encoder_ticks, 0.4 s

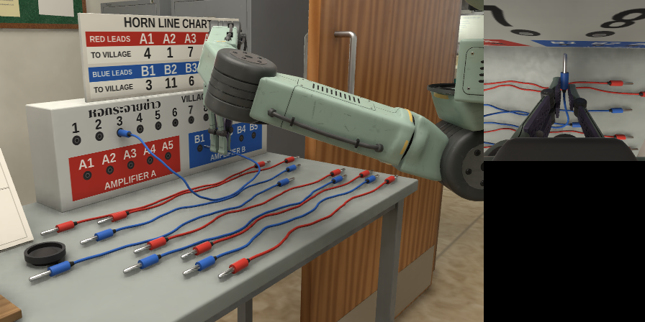R joints -41 106 80 88 -104 -98 -50, 774 -51 80, 5 0 -100, 0 -100 0, 12. Torso joints 547. Base. Camera 31 767 324, 62 -74 -25, -77 -64 -1
1583,3259,2960,3051,864,933,1481,12,547,0,0,2048

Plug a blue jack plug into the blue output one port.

1584,3253,2966,3053,875,939,1480,0,547,0,0,2048
